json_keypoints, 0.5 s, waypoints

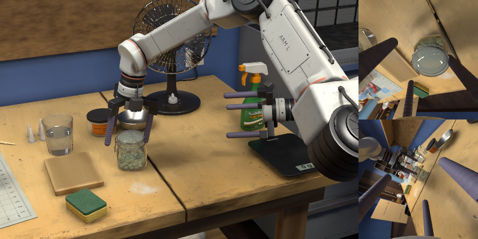R 637 168 137, 48 87 -10, 86 -49 -17, 116. L 705 467 94, 8 19 -98, -40 -89 -20, 116. Camera -536 812 746, 83 -35 -43, -39 -92 0
{"right": {"points": [579.8, 62.9, 149.7, 578.9, 200.8, 148.9, 695.3, 134.4, 125.6]}, "left": {"points": [695.3, 444.1, 211.5, 677.6, 406.1, 80.1, 731.5, 527.8, 108.0]}}

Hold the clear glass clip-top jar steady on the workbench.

{"right": {"points": [579.3, 62.4, 150.0, 578.4, 200.4, 149.4, 694.8, 134.0, 126.1]}, "left": {"points": [697.0, 453.3, 170.3, 680.3, 414.6, 39.0, 733.9, 536.5, 66.7]}}
